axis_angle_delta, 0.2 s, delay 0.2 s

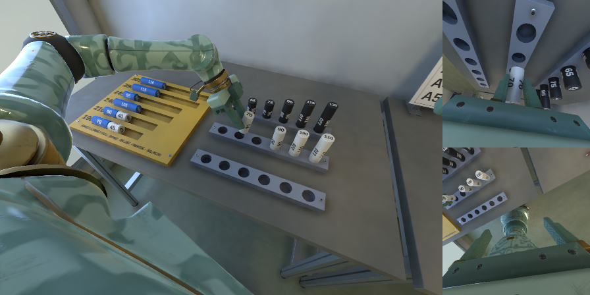R 399 -100 354, 0 0 -100, 0 -100 0, 110. L 501 246 81, 15 -56 -82, 97 25 0, 29. Base. Head 38 52. Camera 144 46 471, 49 38 -79, 61 -79 0

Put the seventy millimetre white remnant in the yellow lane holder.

right position: 0.0 0.0 0.0
left position: -1.6 8.1 0.5; rotation: 0.96 0.26 -0.03 17.8; gripper: 0.0
base: 0.0 0.0 0.0
head: -0.1 0.0
